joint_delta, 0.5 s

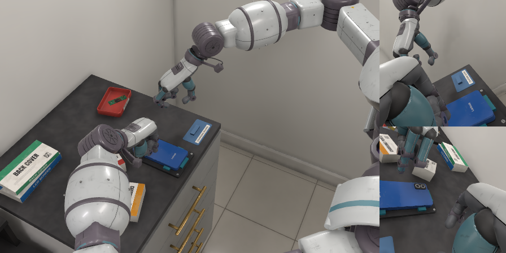R joints 105 59 -89 108 84 -48 1, 712 -198 984, 0 1 -100, 67 74 1, 27, tips 24 25 133, 25 91 135, 9 54 92. L joints 97 42 -83 96 120 -50 -50, 681 -4 975, -8 -28 -96, -4 96 -28, 0, tips 30 -55 100, 26 -60 154, 8 -54 93. Torso joints 477. Base. Camera 218 628 1911, 32 -60 -73, -88 -47 0

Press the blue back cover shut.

R499499500499500500499501t500500501i500500500m500500500 L489602527537545448443500t500500500i500501500m501500500 B500500500
